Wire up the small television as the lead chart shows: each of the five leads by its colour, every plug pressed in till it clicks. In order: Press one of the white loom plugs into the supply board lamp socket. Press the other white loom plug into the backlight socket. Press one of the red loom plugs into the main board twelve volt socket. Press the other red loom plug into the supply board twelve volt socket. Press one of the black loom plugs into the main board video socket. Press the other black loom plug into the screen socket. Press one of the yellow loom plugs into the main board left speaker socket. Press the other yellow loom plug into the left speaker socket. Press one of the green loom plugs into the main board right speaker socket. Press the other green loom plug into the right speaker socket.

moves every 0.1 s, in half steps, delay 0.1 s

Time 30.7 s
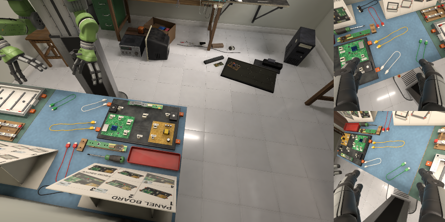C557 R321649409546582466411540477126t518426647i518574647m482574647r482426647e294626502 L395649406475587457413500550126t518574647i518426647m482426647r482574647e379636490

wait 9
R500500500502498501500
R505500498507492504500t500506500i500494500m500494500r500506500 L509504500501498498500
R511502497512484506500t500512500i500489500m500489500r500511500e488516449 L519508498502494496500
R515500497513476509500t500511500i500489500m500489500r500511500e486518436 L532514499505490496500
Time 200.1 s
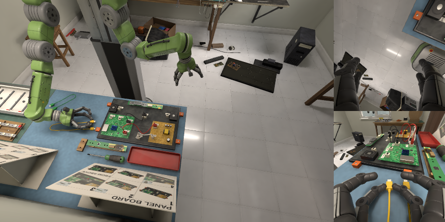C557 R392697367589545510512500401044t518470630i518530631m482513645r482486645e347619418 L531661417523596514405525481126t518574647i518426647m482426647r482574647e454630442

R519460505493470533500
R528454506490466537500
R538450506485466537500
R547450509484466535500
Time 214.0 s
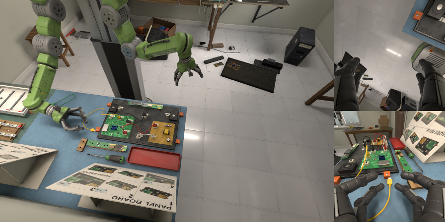C557 R387690356589539475473500404044t518470630i518530631m482520646r482480646e348622434 L532661417523596514405525481126t518574647i518426647m482426647r482574647e454630441

R531532492
R524526494
R515520498
R508512500
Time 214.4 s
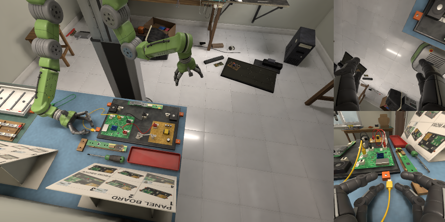C557 R393696354589539475473500404044t518470630i518530631m482520646r482480646e349623429 L532661417523596514405525481126t518574647i518426647m482426647r482574647e454630441

R504506499
R502502501
hold
hold
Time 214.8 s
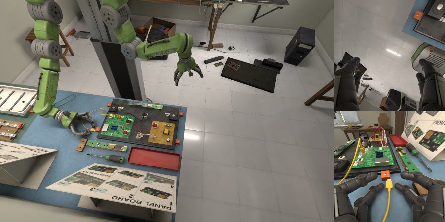C557 R394698354589539475473500404044t518470630i518530631m482520646r482480646e350624428 L532661417523596514405525481126t518574647i518426647m482426647r482574647e454630441

hold
Rm500485496r500516495
Rm500481493r500519493
Rm500482492r500518492
Rm500482491r500518491
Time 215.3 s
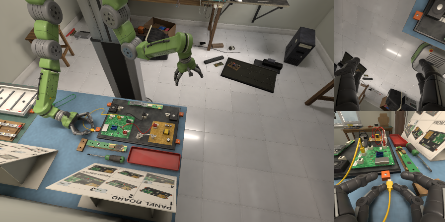C557 R394698354589539475473500404044t518470630i518530631m482514645r482487645e350624428 L532661417523596514405525481126t518574647i518426647m482426647r482574647e454630441

hold
hold
hold
hold
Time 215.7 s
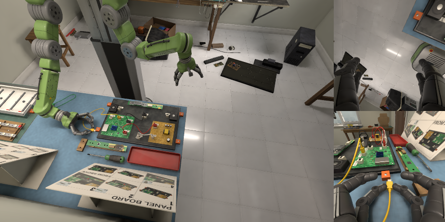C557 R394698354589539475473500404044t518470630i518530631m482514645r482487644e350624428 L532661417523596514405525481126t518574647i518426647m482426647r482574647e454630441

hold
R499496502501498504500
R499490502502494507500
R502484501503486513500
R502478499503480518500
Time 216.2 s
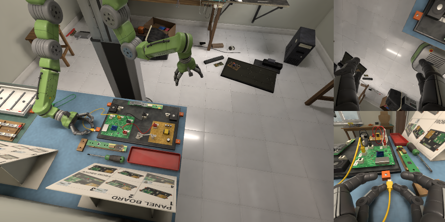C557 R394697354588542477474500403044t518470630i518530631m482513645r482487644e350623428 L532661417523596514405525481126t518574647i518426647m482426647r482574647e454630441

R504470499504472524500
R506462500504466530500
R506456500501464534500
R506452502499464535500
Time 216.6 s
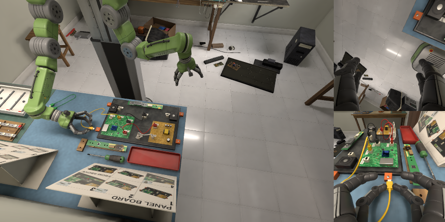C557 R395693354584554491490499401044t518470630i518530631m482513645r482487644e351619425 L532661417523596514405525481126t518574647i518426647m482426647r482574647e454630441

R507450504497462534500
R507446504497462534500
R507446506495462534500
R507444506491460533500
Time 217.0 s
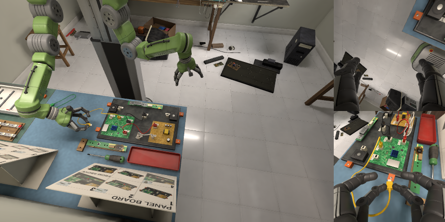C557 R396684355567573510516499401044t518470630i518530631m482513645r482487644e355612421 L532661417523596514405525481126t518574647i518426647m482426647r482574647e454630441

R506446508489460532500
R506446510487462532500
R505448512484462529500
R503446511482462528500
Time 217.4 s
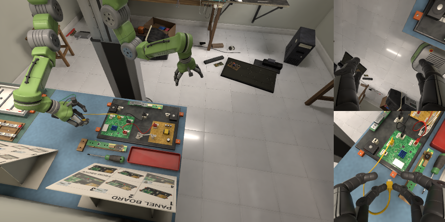C557 R397672357540589520546499411044t518470630i518530631m482513645r482487644e361606420 L532661417523596514405525481126t518574647i518426647m482426647r482574647e454630441

R501448511482462528500
R501448511478462527500
R501448511477462525500
R501450513475462522500
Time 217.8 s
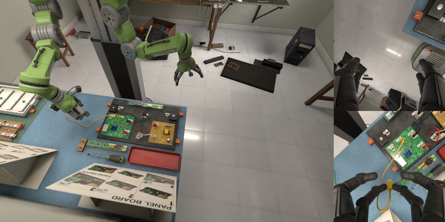C557 R397661358516598513568499427044t518470630i518530631m482513645r482487644e365603424 L532661417523596514405525481126t518574647i518426647m482426647r482574647e454630441

R499450512476464520500
R497454512476466518500
R497460510477470514500
R498470508480476511500
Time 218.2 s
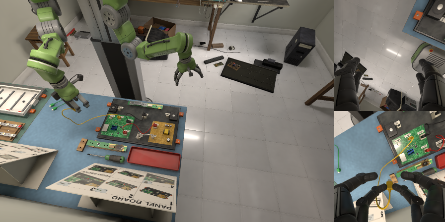C557 R396651360499600497585499448044t518470630i518530631m482513645r482487644e367603431 L532661417523596514405525481126t518574647i518426647m482426647r482574647e454630441

R496478505488484507500
R496486505493490504500
hold
hold
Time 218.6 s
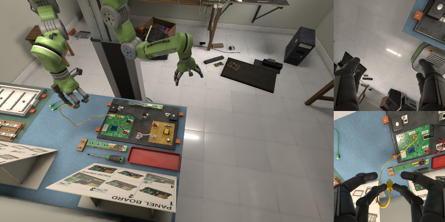C557 R396646360495599486592499460044t518470630i518530631m482513645r482487644e366605436 L532661417523596514405525481126t518574647i518426647m482426647r482574647e454630441

hold
hold
R498498501
hold
hold
R497500503
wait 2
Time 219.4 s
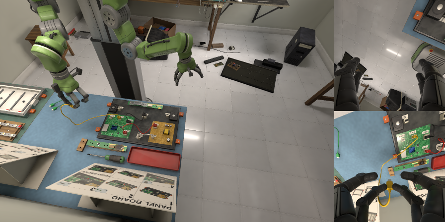C557 R396646360495599485592499460044t518470630i518530631m482513645r482487644e366605436 L532661417523596514405525481126t518574647i518426647m482426647r482574647e454630441

hold
B500501500
B499505500
B498512500
B496520500
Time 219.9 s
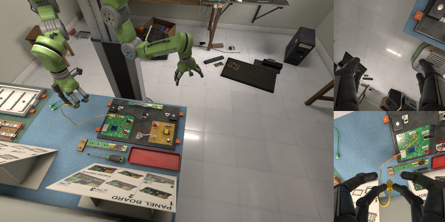C557 R396646360495599485592499460044t518470630i518530631m482513645r482487644e367605436 L532661417523596514405525481126t518574647i518426647m482426647r482574647e455630441

B495528500
B493536501
B492543501
B491549500
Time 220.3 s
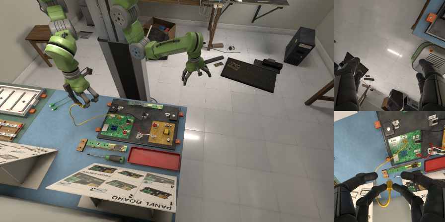C557 R407646361495599485592499460044t518470630i518530631m482513645r482487644e378605436 L543661418523596514405525481126t518574647i518426647m482426647r482574647e466630442

B491553500
B490556501
B489559501
B489561500
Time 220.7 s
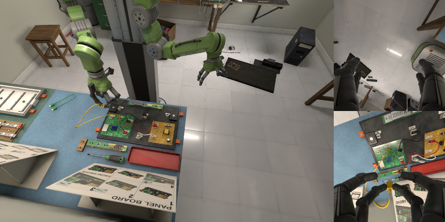C557 R433646361495599485592499461044t518470630i518530631m482513645r482487644e401605437 L569661418523596514405525480126t518574647i518426647m482426647r482574647e489630442

B489561500
B489561501
B489558501
B489556500
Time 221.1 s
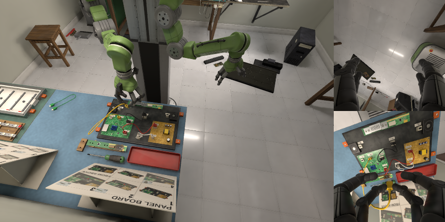C557 R460646362495599485592499461044t518470630i518530631m482513645r482487644e427605437 L596662419522596514405525480126t518574647i518426647m482426647r482574647e515630443

B490551500
R493498502498500499500 B491547501
B493540501
B494534500
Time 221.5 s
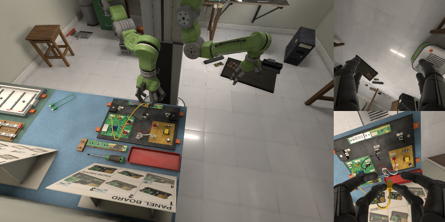C557 R482645362494599485592499461044t518470630i518530631m482513645r482487644e449605438 L618662420522596514405525480126t518574647i518426647m482426647r482574647e537630444

B495527500
R496500501 B497519500
B498511500
hold
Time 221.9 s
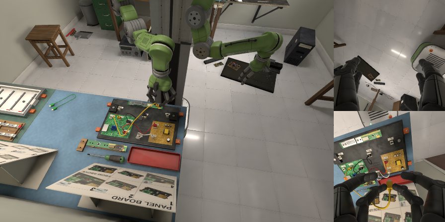C557 R493645362494599485592499461044t518470630i518530631m482513645r482487644e462605438 L628662420522596514405525480126t518574647i518426647m482426647r482574647e549630444

hold
hold
hold
hold
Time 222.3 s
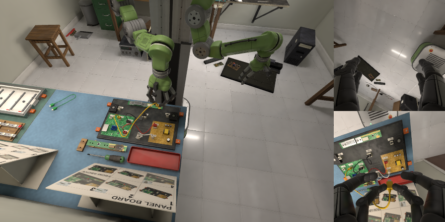C557 R492646362495599485592499461044t518470630i518530631m482513645r482487644e462605438 L628661420523596514405525480126t518574647i518426647m482426647r482574647e550630444

hold
hold
hold
hold
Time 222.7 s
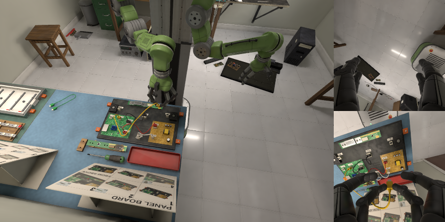C557 R493646362494599485592499461044t518470630i518530631m482513645r482487644e463605438 L629662420522596514405525480126t518574647i518426647m482426647r482574647e551630444

hold
hold
R502508507498498499500
R504518514498496501500
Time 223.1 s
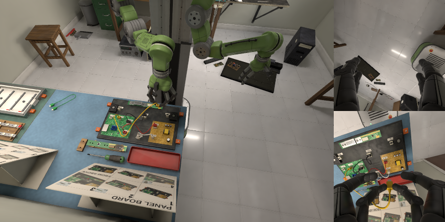C557 R492646362495599484592499461044t518470630i518530631m482513645r482487644e463605438 L628661420523596514405525480126t518574647i518426647m482426647r482574647e551630444

R509536526495494503500
R512552537493492502500
R515572548491490504500
R520586555489488503500
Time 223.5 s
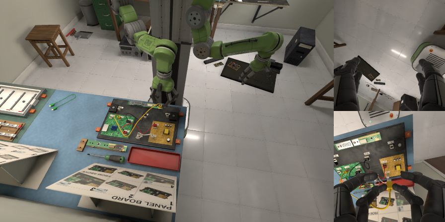C557 R495653367494598481594499465044t518470630i518530631m482513645r482487644e461610444 L628662420522596514405525480126t518574647i518426647m482426647r482574647e551630444

R521592556487486502500
R519592551485484502500
R515586542487484502500
R510578532487486502500
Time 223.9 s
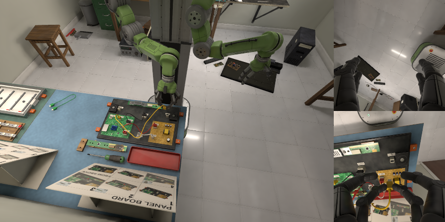C557 R499672377493596472597499474044t518470630i518530631m482513645r482487644e456618455 L628661420523596514405525480126t518574647i518426647m482426647r482574647e551630444

R505562520487488501500
R501548511490490499500
R499532504494492500500
R498518501
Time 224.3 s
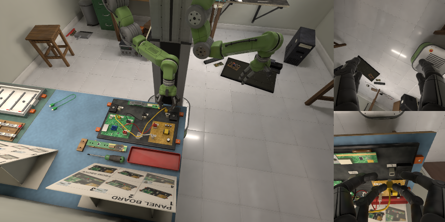C557 R501687382495593463599499484044t518470630i518530631m482513645r482487644e451622460 L628661420523596514405525480126t518574647i518426647m482426647r482574647e551630444

R498508501498498499500
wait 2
R499498502
hold
R499502502498500499500
